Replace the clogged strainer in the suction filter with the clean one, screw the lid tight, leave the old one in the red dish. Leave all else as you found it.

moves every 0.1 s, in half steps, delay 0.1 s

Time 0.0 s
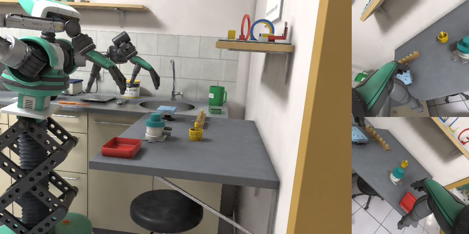C512 R438536531499600500600501507096t515488623i521606624m504606625r487607622l472604602e331485513 L463539613500600500400500493096t515512623i521394624m504394625r487393622l472396602e420510694

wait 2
Ri501500500r500489501l500498501
Ri502500500m501500500r500458494l502476507
Rm502500500r502436467l506446496
Rm502500500r503447447l507438468
Ri501500500r502475452l504460454
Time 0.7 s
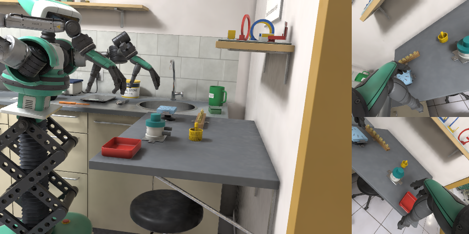C512 R438536531499600500600501507096t515488623i523605624m505606625r488565615l474579609e331485513 L463539613500600500400500493096t515512623i521394624m504394625r487393622l472396602e420509694

hold
Rl501500485
Rr500500498l501500497
Rl501500498 B503496495
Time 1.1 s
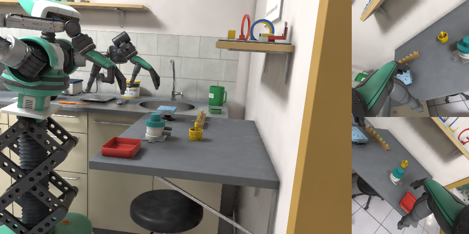C512 R438536531499600500600501507096t515488623i524605624m506606625r490540567l478539564e331485513 L463539613500600500400500493096t515512623i521394624m504394625r487393622l472396602e420509694

B509487483
Rl501500498 L502500498 B518475466
Rl500500498 B526462450
B531453438
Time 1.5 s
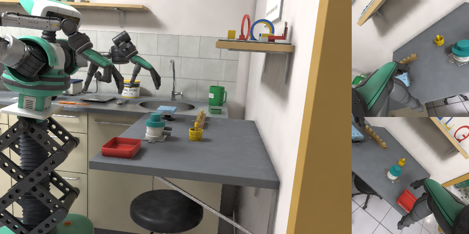C512 R437535524500600499600500502096t515488623i524605624m506606625r490540567l479539562e330485509 L465539605501600499400501497096t515512623i521394624m504394625r487393622l472396602e427509686

B534447432
B534447431
B532451436
B527459445
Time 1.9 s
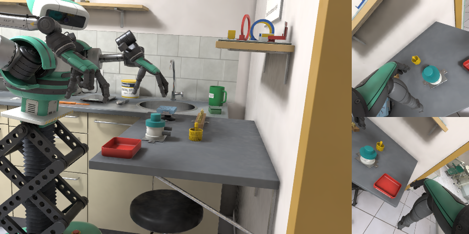C512 R431536487499600500599501484096t515488623i524605624m506606625r490540567l478539560e323485493 L474540562500600500401500515096t515512623i521394624m504394625r487393622l472396602e449510650

B520470459
R497494508 B512483476
hold
hold
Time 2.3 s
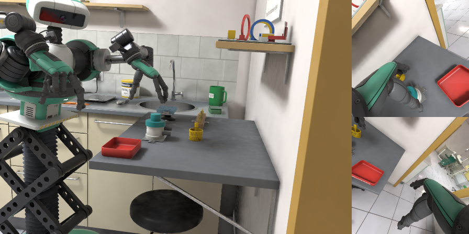C512 R423537463499600501596501472096t515488623i524605624m506606625r490540567l478539560e316485484 L474540532500600501404500527096t515512623i521394624m504394625r487393622l472396602e461509624

hold
hold
hold
hold
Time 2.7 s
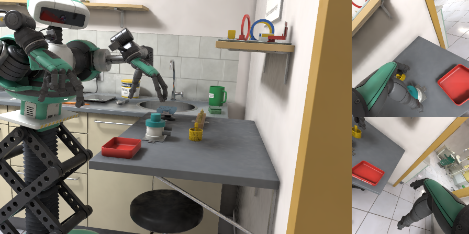C512 R422535466500600500596500472096t515488623i524605624m506606625r490540567l478539560e316485484 L473539535500600500404500527096t515512623i521394624m504394625r487393622l472396602e461509624

hold
hold
hold
hold
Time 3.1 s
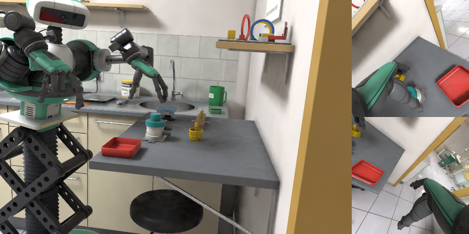C512 R422536464499600500596501472096t515488623i524605624m506606625r490540567l478539560e316485484 L474539534500600500404500527096t515512623i521394624m504394625r487393622l472396602e461509624

Rt500503501i500494501m500497500 L502502502500514500500t500498501i500502501m500503500r500503500l500502501
Rt500508501i500489501m500492500 L503502508500532500500t500492501i500508501m500508500r500508500l500506503
Rt500512501i500486501m500488500 L506504515500554500500t500489501i500511501m500512500r500512500l500508504
Rt500511501i500488500m500488500 L508506519500568500500t500488500i500513500m500512500r500512500
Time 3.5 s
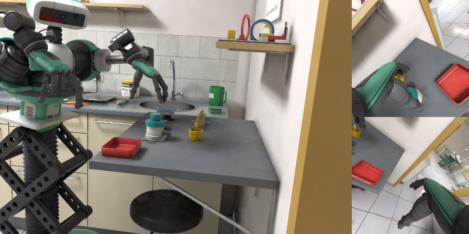C512 R422536464499600500596501472096t515491624i524599625m506603625r490540567l478539560e316485484 L474540534500600500407500537096t515509624i521397625m504397625r488397622l472398603e461510627

Rt500512500i500489500m500488500 L511508521498580500500t500488500i500511500m500512500r500512500l500504502
Rt500512500i500489500m500488500 L511508521498586502500t500487500i500512500m500512500r500512500l501507503
Rt500511500i500489500m500488500 L511506523500590502500t500497500i500505500m500507500r500507500l501510503e500528552
Rt500511500i500489500m500488500 L511506523500590500500t500488500i500506500m500502500r500506500l500510502e498526538
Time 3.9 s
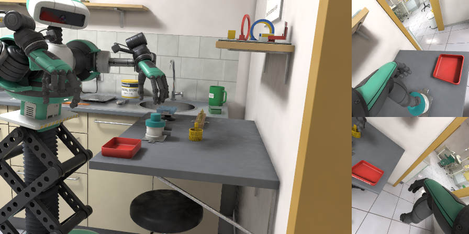C512 R422536465499600500596501472065t515506625i524584626m506588625r490540567l478539560e316485484 L476541538500600500438500578066t515494624i521413625m504412625r488412622l472405607e463517639

Rt500510500i500488500m500488500 L511508523498590500500t500498500i500502500m500502500r500502500l500503501e498528520
Rt500510500i500495500m500488500 L513508521498590500500t500496500i500504500m500504500r500503500l500504500e498528500
Rt500509500i500494500m500495500 L513508521498590500500t500490499i500507499m500505499r500502500l500503500
Rt500503500i500497500m500495500 L511508521500592500500t501474496i500514499m500508499
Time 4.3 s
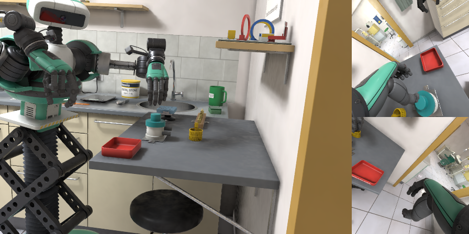C512 R422535465499600500596501472039t515518625i524571626m506573625r490540567l478539560e316485484 L478543542500600500495500600055t515488624i521418625m504417625r488417622l472413610e463522644

Rt500504500 L511510521500592500500t500497500i500502500m500501500
Rt500503499i500498499m500497499r500500499l501500499 L511508521500592498500t500509501i500495501
Rt501511498i500495499m500495499r500500498l501500498 L511508521500590498500t499516502
Rt500502500i500499500m500499500r500501500l500500499 L509508523500590498500i500496500e496476430
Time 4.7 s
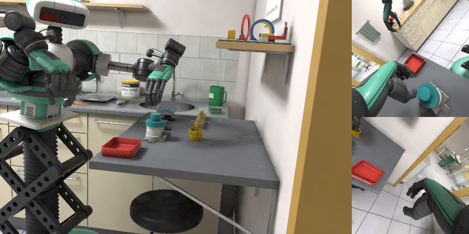C512 R422536465499600500596501472029t515524625i524568625m506568625r490540566l478539560e316485484 L480544547500600500555500584041t515478624i521424625m504421625r488419622l472417609e462524635

Ri500502500m500501500 L509506521500586500500e492456434
Rt499496501r500500501l500500501 L508508519502576500500e489446441
Ri500502500m500502500 L508512513502552498500e491462459
L505518507500528498500e495484478
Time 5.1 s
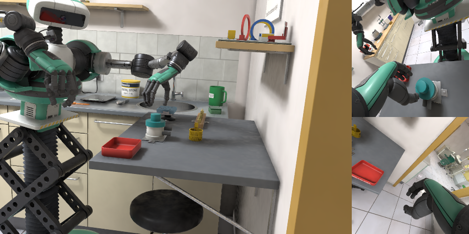C512 R422536465499600500596501472026t515526624i524568625m506568625r490540566l478539559e316485484 L482546551499600500592501539052t515487625i521420625m504420625r488419622l472417609e461517623

L502516504500512498500e497496494
L500510502e500494500
hold
hold
